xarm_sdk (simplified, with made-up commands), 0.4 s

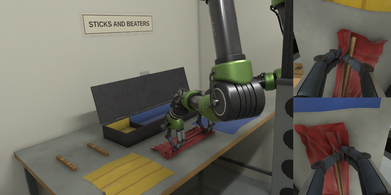R 334 -124 835, 0 -1 -100, -100 0 0, 0, tips 0 -6 145, 12 4 146, -12 4 146. L 334 111 836, 0 0 -100, 100 0 0, 0, tips 0 7 145, 12 -4 147, -12 -4 147. Base. Camera -289 822 1295, 72 -65 -24, -68 -73 -8
right.set_servo_cartesian([334.1, -123.6, 834.7, 179.9, -0.3, -90.1])
right.set_gripper_position(0)
right.move_thumb(0.0, -6.0, 145.1)
right.move_index(11.5, 3.8, 146.4)
right.move_middle(-11.5, 3.7, 146.0)
left.set_servo_cartesian([334.1, 111.4, 836.1, 179.9, -0.1, 90.0])
left.set_gripper_position(0)
left.move_thumb(0.0, 7.1, 145.1)
left.move_index(11.5, -3.8, 147.0)
left.move_middle(-11.5, -3.6, 146.9)
base.move(0.0, 0.0, 0.0)

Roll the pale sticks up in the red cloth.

right.set_servo_cartesian([343.8, -123.8, 833.3, 179.9, -0.3, -90.1])
right.move_thumb(0.0, 22.2, 126.9)
right.move_index(11.5, -19.6, 133.7)
right.move_middle(-11.5, -17.1, 134.1)
left.set_servo_cartesian([343.4, 112.2, 834.3, 179.7, -0.2, 90.0])
left.set_gripper_position(2)
left.move_thumb(0.0, -22.2, 126.4)
left.move_index(11.5, 19.3, 133.8)
left.move_middle(-11.5, 20.2, 133.1)
base.move(-0.1, 0.0, 0.0)
